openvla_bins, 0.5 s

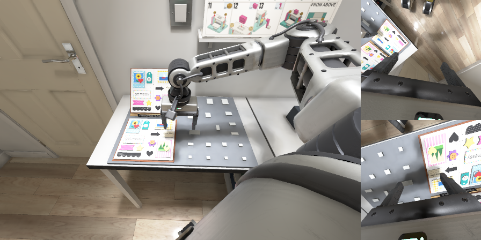R -3 21 520, -1 69 72, -100 -3 2, 95. L -290 -58 144, 0 69 72, -82 41 -40, 110. Base. Head -35 46. Camera 1292, 0 -69 -72

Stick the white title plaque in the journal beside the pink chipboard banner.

201 121 124 129 128 128 255 128 128 128 128 128 128 255 128 128 128 128 128
